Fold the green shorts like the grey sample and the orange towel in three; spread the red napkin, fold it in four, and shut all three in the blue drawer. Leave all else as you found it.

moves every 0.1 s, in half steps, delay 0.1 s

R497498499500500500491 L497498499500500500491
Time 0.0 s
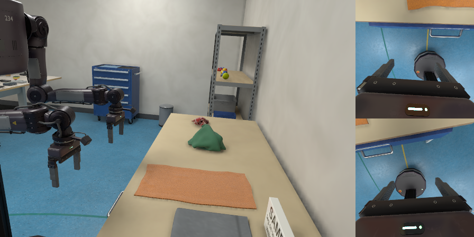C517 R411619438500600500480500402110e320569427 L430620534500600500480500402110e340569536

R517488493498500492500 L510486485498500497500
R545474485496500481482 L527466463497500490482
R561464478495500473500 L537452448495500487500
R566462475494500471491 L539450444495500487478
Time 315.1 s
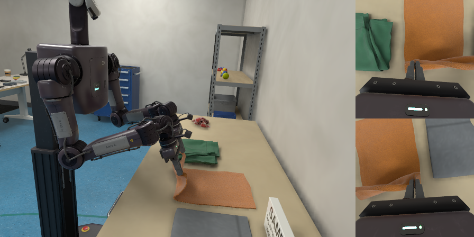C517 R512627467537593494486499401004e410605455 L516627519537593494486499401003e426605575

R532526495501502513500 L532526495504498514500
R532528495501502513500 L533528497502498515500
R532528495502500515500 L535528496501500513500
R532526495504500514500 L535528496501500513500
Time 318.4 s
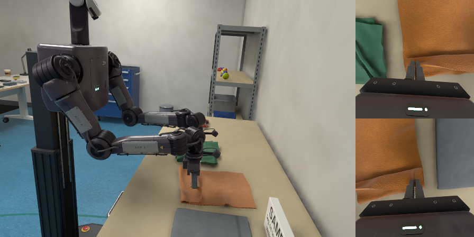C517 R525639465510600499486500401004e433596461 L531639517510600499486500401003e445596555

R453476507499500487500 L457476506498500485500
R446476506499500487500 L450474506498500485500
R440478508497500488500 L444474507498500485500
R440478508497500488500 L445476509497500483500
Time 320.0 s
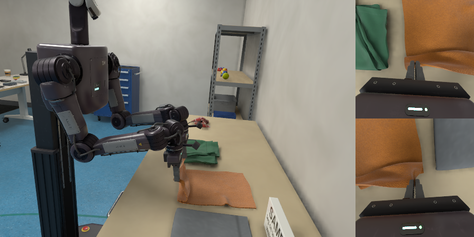C517 R509635468511599499486500401004e418602467 L519634518516599498486500401003e432602559

R527522495502500520500 L533524497501500518500
R527524498503500521500 L533524497502500520500
R527526498503500521500 L533526497504500519500
R528526497503500521500 L535528496503500517500
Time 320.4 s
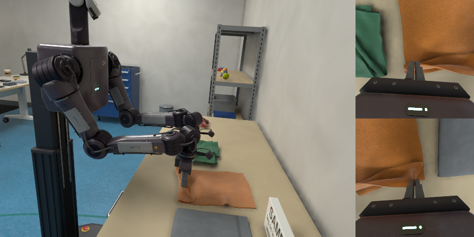C517 R516641467495600501486500401004e431597465 L527640518501600500486500401003e444596553

R530528496503500521500 L535530496501498518500
R526526496502500520500 L532528495502498515500
R519522496502500515500 L526524496503500512500
R516520500503500512500 L520520498502500511500
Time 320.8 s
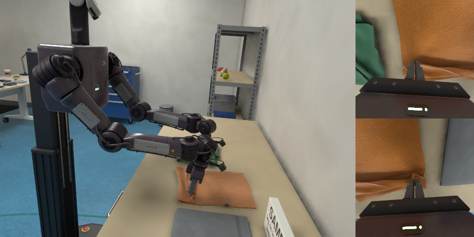C517 R523647466478597503486500401004e446587461 L535647516487599502486500401003e458585550

R513516499502500511500 L516516500501500509500
R505510497 L508508502501500506500e542436485
Le518470492
hold
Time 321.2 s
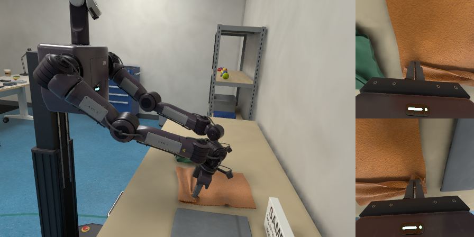C517 R527651466470595505486501401004e456576459 L540651516480598503486501401003e469571547

L493498504499500498500
hold
hold
L496496500
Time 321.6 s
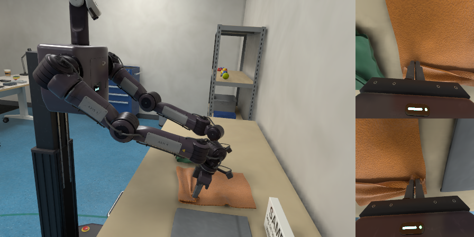C517 R527651466471596505486501401004e456576459 L540651516480598503486500401003e469572547

hold
R492496502499500498500 L491492501499500498500
R488488503498500492500 L483484503498500492500
R482480501496500486500 L475476505499500487500
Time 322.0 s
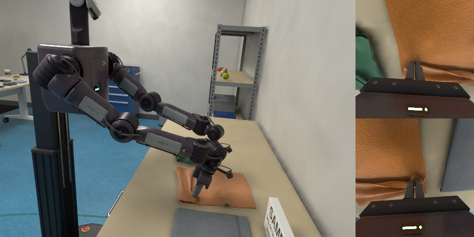C517 R527650466471596505486501401004e455577459 L540651516481598503486500401003e468574547

R479474503497500483500 L473472505499500487500
R477468504498500480500 L473468505497500483500
R476464503495500475500 L466464506497500479500
R473464502494500471500 L462462506497500476500
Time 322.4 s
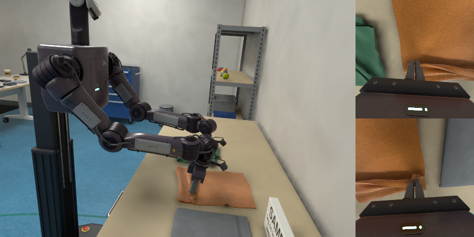C517 R524645466484599503486500401004e443589462 L535645516492600501486500401003e455589551

R470466504494500471500 L459464505496500474500
R468468505496500474500 L459468505497500476500
R466470506497500479500 L459472505497500479500
R465474504496500481500 L459474505496500481500
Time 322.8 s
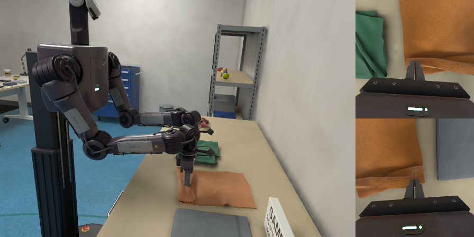C517 R518637467506600499486500401004e428599464 L526637518511599499486500401003e440599557

R463476503496500481500 L457474506497500483500
R461476504498500480500 L457476506499500482500
R459478505498500480500 L457478506498500480500
R459484505497500483500 L457484506498500480500
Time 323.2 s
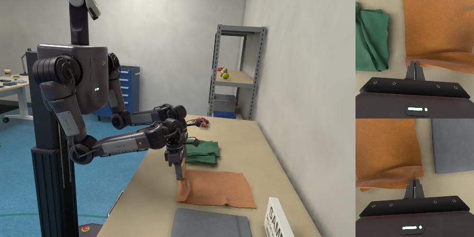C517 R510632468521598497486500401004e414604463 L517631519526597497486500401003e429604565

R461488504497500483500 L458488508496500481500
R461494504497500483500e448506470 L458494508497500483500
R458500504499500487500e451502468 L457500506499500487500
R456506505499500491500e451498459 L457506506498500489500
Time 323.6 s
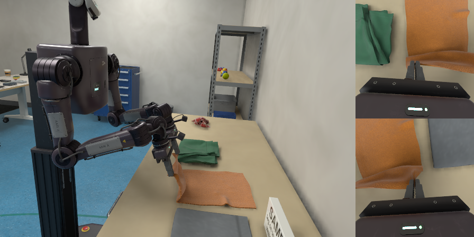C517 R501629469534594494486499401004e401606457 L507629520539592495486500401003e421605580

R457510506499500491500 L456510505498500489500
R456514505498500489500 L456514505498500489500
R456516505498500489500 L457516506497500488500
R457518506499498491500 L459518505497502488500
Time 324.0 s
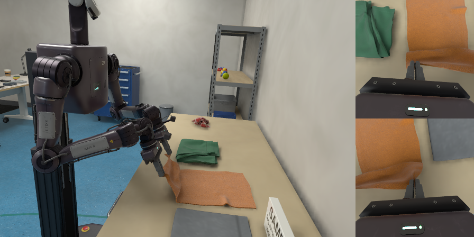C517 R492631470541591493485500401004e390605444 L498631522547588494486501401003e421600597

R459518505499498491500 L459518505498502489500
R459522505499500494500 L459520505498500492500
R458524504 L457524506
R461528504 L456526505
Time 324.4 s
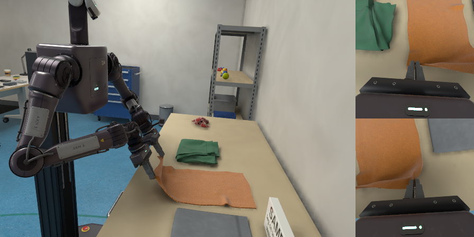C517 R482636472547588493486499401004e389595419 L489635523555583492486500401003e434587614

R460530507 L455528503500502500500
R459534505 L456532505
R461538504 L458534508499500498500e569454492
R470532501 L469526507e554466489
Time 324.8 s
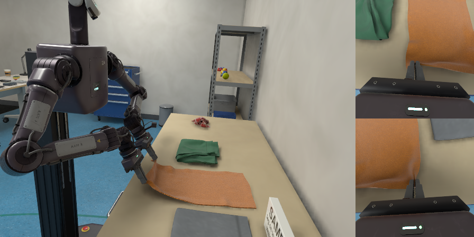C517 R474643473547588493486499401004e395584405 L481641524555583492486500401003e446578617

L486512504e518490494
hold
hold
hold
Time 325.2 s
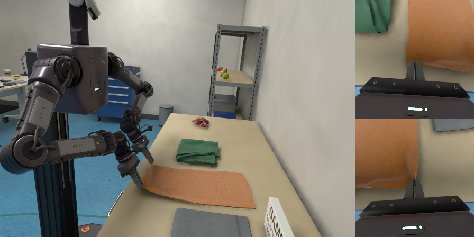C517 R471647472547588493486500401004e399579401 L477645525556582492486499401003e453573615

hold
hold
hold
L497500502502500499500
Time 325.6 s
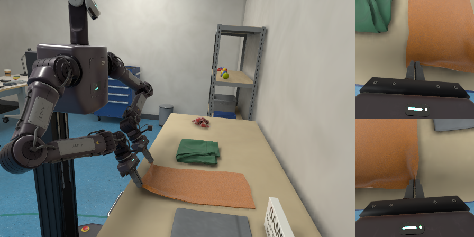C517 R470647473547588493486500401004e399580401 L477645525556583492486499401003e453573616

hold
hold
Re487508505
hold
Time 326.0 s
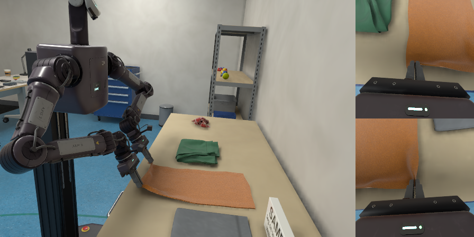C517 R470647473547588493486500401004e399580401 L477645525556582492486500401003e453573615

R505494501e473520518 L505492497499500503500
R520484498500500500500e459534533 L519484496500500504500
R522482498501500502500e459542545 L527480498500500504500
R528478497501500502500e469544550 L530478496500500504500
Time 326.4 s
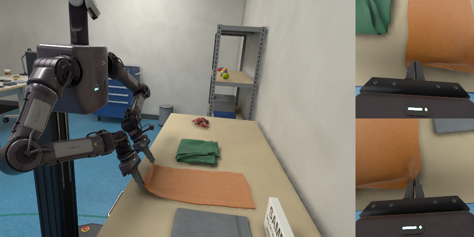C517 R472645473547588493486500401004e393584405 L479643524554584492486500401003e447577617

R528480497499502503500e475544556 L532480495503500505500
R528482497499502503500e482540560 L533480497503500505500
R528482497e491536559 L534480499500498504500
R530482496500500500500e497532558 L534480499500498504500
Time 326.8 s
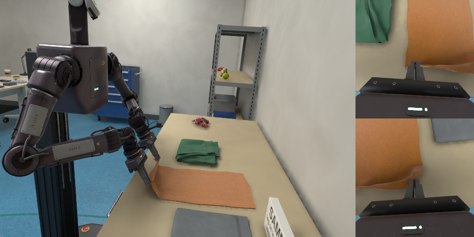C517 R479641472545589494486500401004e386593417 L486639523550586493485501401003e430590613

R528482497499500503500e501532569 L533480497501500506500
R527482495501500506500e506536582 L533480497502500508500
R527482495501500506500e512532588 L533482497502498508500
R528482497500500507500e521526583 L533480497501498509500
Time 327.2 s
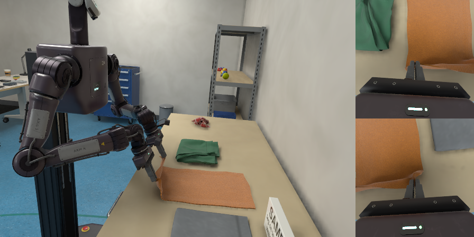C517 R486637471542591494486501401004e386601433 L494635523545589494486501401003e419600600

R528482497500500507500e529518573 L533480497502500511500
R528482497500500507500e533512564 L532480495502500511500
R528484497501502509500e537506555 L532484495502500508500
R528486497501502509500e542504547 L533486497502500508500
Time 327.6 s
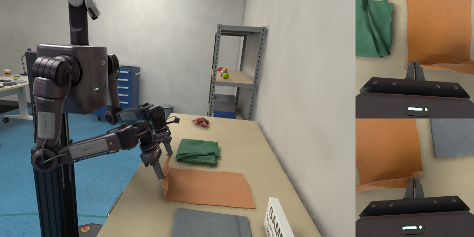C517 R492634470536593495486500401004e391606450 L501631522538592495486501401003e416605582

R528490497500500507500 L533488497502498511500
R530492496500500507500 L535492496502498511500
R532496495502500511500 L535496496503500512500
R532502495503500517500 L535502496502500515500
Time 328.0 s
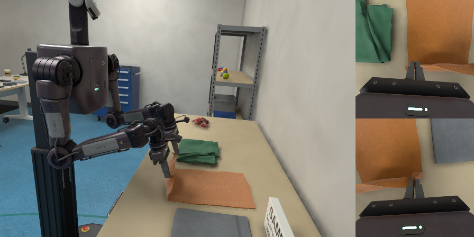C517 R499632470530595496486500401004e400606458 L509629521530595497486501401003e422606570

R531508498502500522500 L535508496501500518500
R531512498502500522500 L537514497502500520500
R533516497502500522500 L537518497504500519500
R531518498503500521500 L536520498504500519500
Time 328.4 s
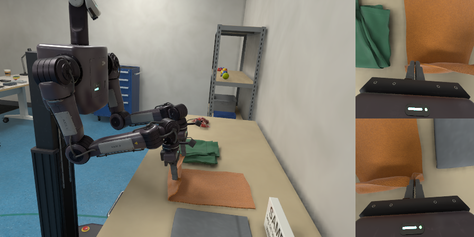C517 R507634469515599498486500401004e414604466 L518631520517599498486500401003e431603559

R531518498503500521500 L536522498504500519500
R530518496502500522500 L535522496502498520500
R528518497502500520500 L533522497503498517500
R528520497503500517500 L530522496501500513500
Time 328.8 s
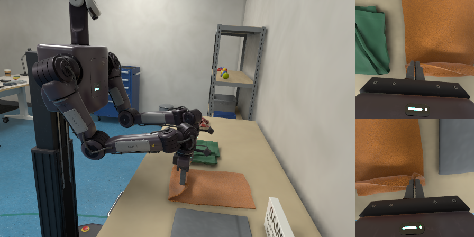C517 R515638468497600500486500401004e429598466 L526637519501600501486501401003e444597553

R527520498502500515500 L530524496502500511500
R526522496501500513500 L530526496502500511500
R526524496501500513500 L530526499502500511500
R526526496502500515500 L528528497502500511500
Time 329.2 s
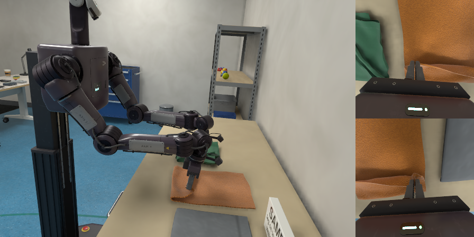C517 R521644468484599502486500401004e441591464 L534643518491600502486501401003e455589551

R521522497503500512500 L524526497501500509500
R514516496502500508500 L513518499500500507500
R507512500501500506500 L510514497499500505500
R505510501500500504500 L511514496498498504500
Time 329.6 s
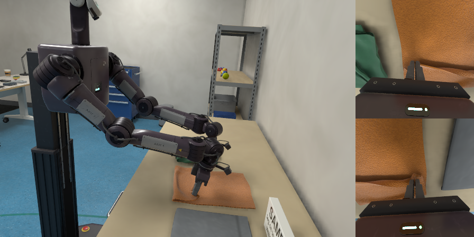C517 R527649467474597504486500401004e452581460 L540649517483598503486501401003e466578549

R505508497500500504500 L504510502501500502500e555396475
L495502508e531430477
Re513482499 Le508478490
Re507498500
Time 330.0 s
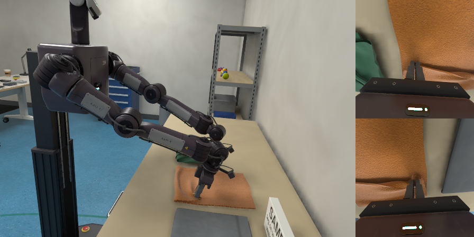C517 R529651467471596505486500401004e459571459 L543651517481598503486500401003e475560545

Le501506502
Le494522506
Re509490499 L487500505501500502500
Le497514502
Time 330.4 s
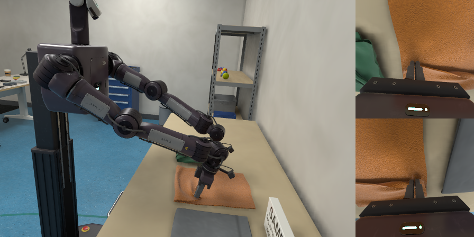C517 R529651467471596505486501401004e459571459 L542651517481598503486500401003e475558545

Re505494501
hold
hold
hold
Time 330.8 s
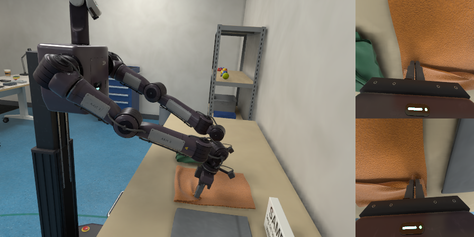C517 R529651467471596505486500401004e459572459 L542652517480598503486501401003e475559545

hold
L495492503
R493500500498500501500 L497492502501500497500e505490501
L498492504500500496500e509484499
R495500499500500500510e510484501 L499492503498500497509e503496501
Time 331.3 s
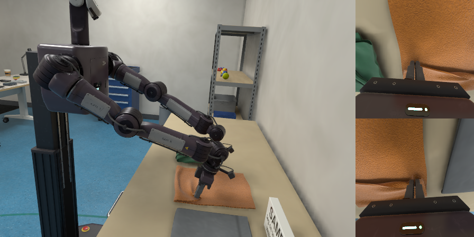C517 R529651467470595504486500401004e459571459 L543651517482598504486501401003e476558545

R494500497499500498507 L495494503
R492500498499500498518 L494496506499500498520
R494500497499500498500 L497494506e491534505
R494498497498500497515 L494496506502500499518e481552507
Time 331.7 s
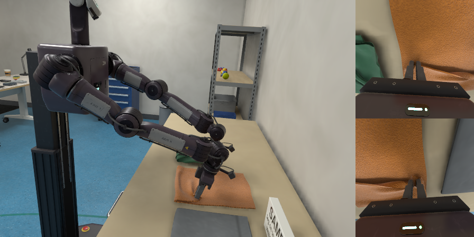C517 R529651466471596504486500401014e459571459 L544651517483598502486500401014e477556545

R495496499500500496500 L493498504501500497500e489530504
R494498501500500496500 L493496504499500498503
R497496499 L496492505498500497500e498508501
R499496498500500496500 L496492505500500496500e489526504
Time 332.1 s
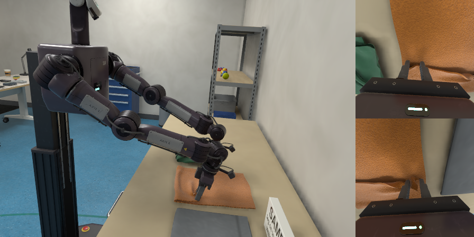C517 R530652466474596503486500401025e457574459 L545651517484599502486500401027e474562546

R508494498498500489500 L498494504500500493500e482536506
R515494498498500485503 L504490502498500489500
R521492497497500483500 L510486501497500488500
R527488495497500483500 L516484500499500487500
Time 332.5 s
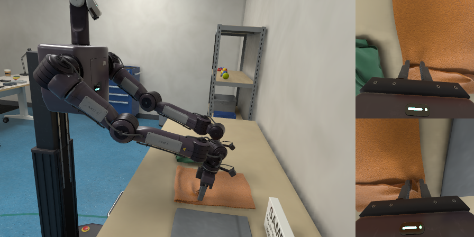C517 R533651465482598502486500401025e455577459 L547650517490599502486500401027e469572547

R530486496499500482500 L521484499499500487500
R532484495498500480504 L521482499498500485503
R528484497497500479500 L518480499497500483500
R528478497497500476500 L515476498496500481504
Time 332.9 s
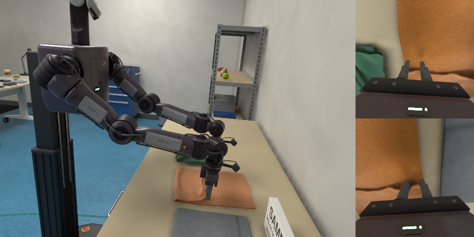C517 R541648464496600500486500401029e454578458 L552647517501600500486501401027e468575548

R526472496496500474500 L514472501497500479500
R525466495496500474504 L514470501497500479500
R524462497496500474500 L513466499497500479500
R524462497496500477500 L512466497497500479500
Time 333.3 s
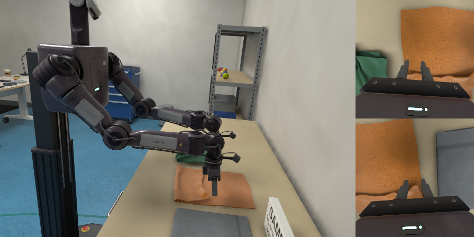C517 R548642463515599498486500401033e450583456 L556641516517599498486500401031e463582551

R513476499498500485500 L506480499499500487500
hold
L498500501
hold
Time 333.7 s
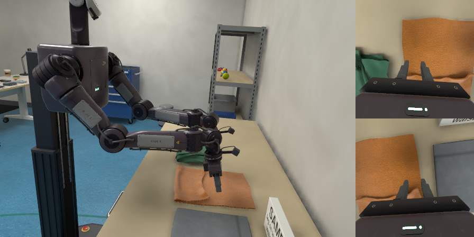C517 R550638463524597497486500401033e447586455 L558637516524597497486501401031e460585552

hold
B505500500
B514500500
R500500500 B524500500
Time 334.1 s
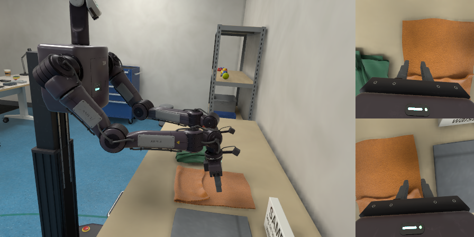C517 R551638462524597497486500401033e448586454 L559637516525597497486501401031e461585552

B532500500
B537500500
B539500500
B537500500
